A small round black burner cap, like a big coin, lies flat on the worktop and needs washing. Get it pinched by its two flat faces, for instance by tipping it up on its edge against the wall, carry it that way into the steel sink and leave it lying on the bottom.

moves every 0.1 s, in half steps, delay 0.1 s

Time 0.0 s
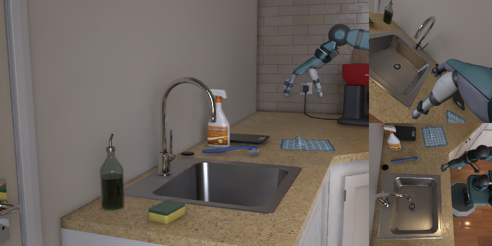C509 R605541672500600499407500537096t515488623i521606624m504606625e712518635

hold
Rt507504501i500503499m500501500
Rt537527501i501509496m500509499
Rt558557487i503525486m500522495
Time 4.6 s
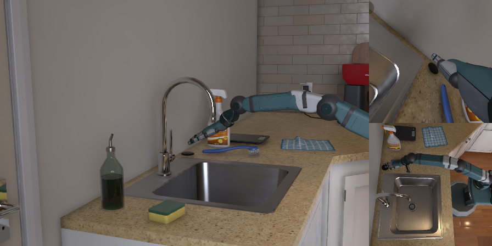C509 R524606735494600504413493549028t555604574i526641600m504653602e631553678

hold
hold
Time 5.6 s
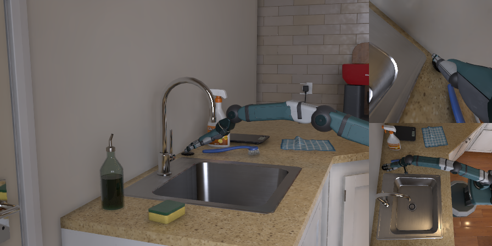C509 R520616739494600504414493550029t555604574i526641600m504653601e627564681

hold
Ri501502497
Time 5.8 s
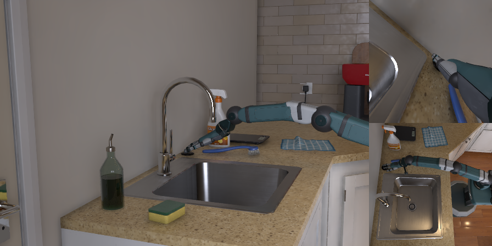C509 R520616739493600504414492550030t555604574i526642599m504654600e627564681

Ri501502496
Rm501498503
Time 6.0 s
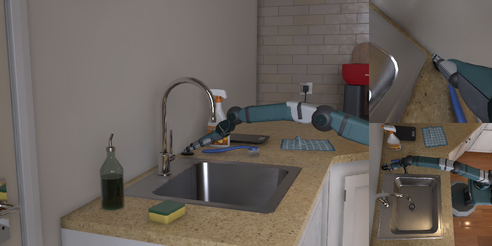C509 R520616739493600504414491550030t555604574i527642599m504654600e627564681

R502506498i500502496
R512504495i500502495
R525504488m500497504
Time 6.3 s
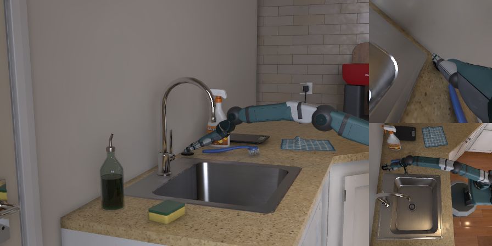C509 R520616739493600504414491550030t555604574i527643598m505655600e627564681

R546502479i500501496
R562500472498502498500i500501500
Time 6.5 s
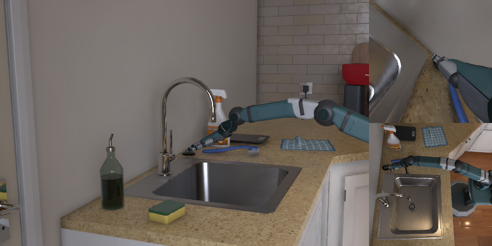C509 R523617737493600504414492550031t555604574i527644595m505656599e629559680

R570500469i500500502m500495506
R570502469
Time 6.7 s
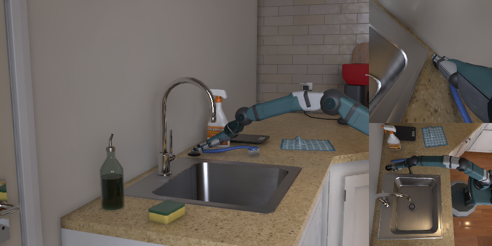C509 R530616734493600504414491551032t555604574i527645594m505655600e634549678

R568504469m499495505
R566502469498502496500i500499501
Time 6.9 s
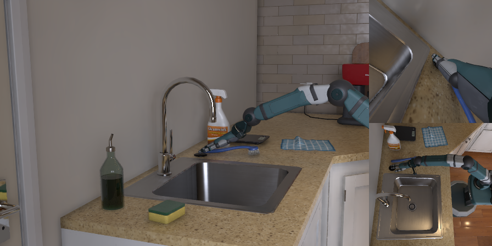C509 R539616731492600505414491551031t555604574i527644596m505655601e641537674

R558502474m499496505
R546504479m500496505
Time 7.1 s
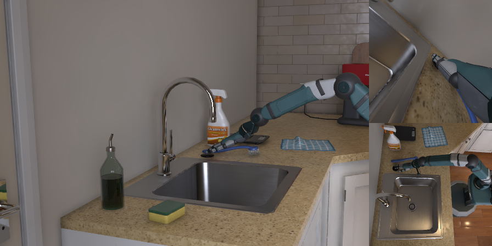C509 R544616728492600505415491551030t555604574i527644597m504654601e644534672

R531504484
R521500489
